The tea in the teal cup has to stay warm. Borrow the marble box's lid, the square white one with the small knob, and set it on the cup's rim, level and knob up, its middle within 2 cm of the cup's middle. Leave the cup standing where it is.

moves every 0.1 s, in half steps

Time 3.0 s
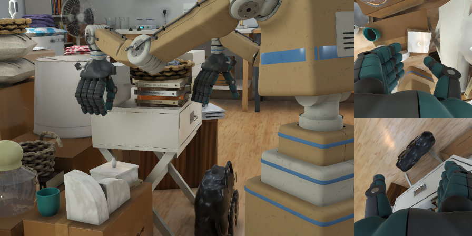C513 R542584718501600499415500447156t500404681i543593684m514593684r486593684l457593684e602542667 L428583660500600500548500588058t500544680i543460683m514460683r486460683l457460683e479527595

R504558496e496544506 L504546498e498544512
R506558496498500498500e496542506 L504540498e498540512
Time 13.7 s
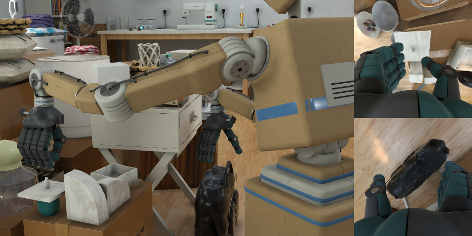C513 R546646712509599485415500447156t500404681i543593684m514593684r486593684l457593684e601595668 L389616608498600494543506590046t500537680i543465683m514465683r486465683l457465683e458557562

hold
hold
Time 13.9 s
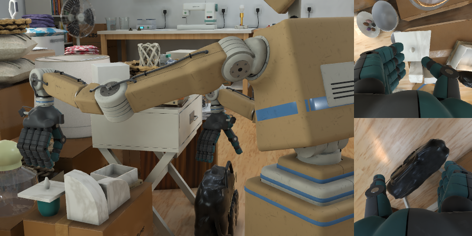C513 R546646712509599485415500447156t500404681i543593684m514593684r486593684l457593684e601595668 L389616607498600494543506590046t500537680i543465683m514465683r486465683l457465683e458557562

done
